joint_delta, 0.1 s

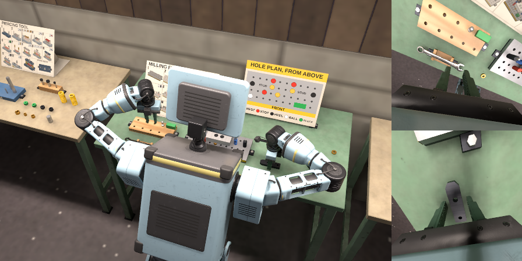R joints 116 63 -88 126 87 -90 -27, 416 -273 14, -1 0 -100, 100 0 -1, 46. L joints 136 73 -80 126 -71 107 -111, 380 339 169, 0 0 -100, 23 -97 0, 30. Torso joints 348. Base. Camera -751 -342 1468, 64 25 -73, 33 -94 -4

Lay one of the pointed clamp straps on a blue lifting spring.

R500500500500500500500461 B500500500
